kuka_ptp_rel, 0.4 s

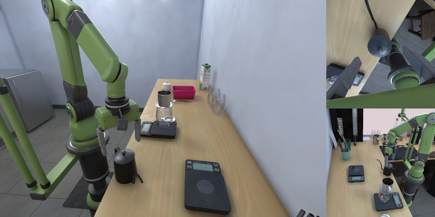R joints 33 0 131 -15 63 -2, 197 -119 141, -5 6 -100, -75 -66 0, 104. Camera 366 -510 459, -8 90 -43, 100 9 0

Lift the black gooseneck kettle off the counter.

PTP_REL {A1 0.03, A2 7.26, A3 5.88, A4 5.05, A5 -15.67, A6 4.08}
